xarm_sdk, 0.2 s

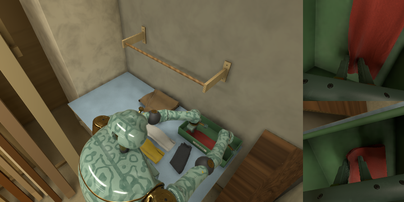R 682 -156 29, 23 2 -97, -97 -10 -23, 22. L 657 75 30, 23 4 -97, -97 -11 -23, 22. Base. Camera -81 -388 1158, 42 57 -70, 79 -62 -2
right.set_servo_cartesian([682.4, -155.9, 28.9, -166.7, -0.1, -84.0])
right.set_gripper_position(170)
left.set_servo_cartesian([657.5, 74.9, 29.9, -166.7, 0.7, -83.4])
left.set_gripper_position(168)
base.move(0.0, 0.0, 0.0)

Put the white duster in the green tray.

right.set_servo_cartesian([698.7, -153.6, 29.9, -161.6, -0.4, -84.0])
left.set_servo_cartesian([673.6, 75.7, 30.3, -161.7, 0.9, -83.4])
base.move(0.0, -0.1, 0.0)
